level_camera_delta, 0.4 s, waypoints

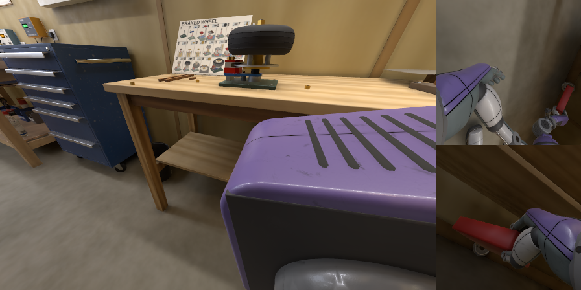R 259 719 449, 28 61 74, 28 -79 55, 2, tips 14 33 122, 23 52 123, 6 49 121, -10 44 56. L -134 662 100, 89 0 46, 16 -94 -30, 96, tips 15 26 115, 22 -118 116, 4 -119 117, -12 -120 113. Base. Head -69 31. Camera 910, 0 52 85, 100 0 0

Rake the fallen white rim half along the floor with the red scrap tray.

R500499500501500500498t504530487i499493497m499484489r500500500 L500500500t499501499i500500500 B499463500
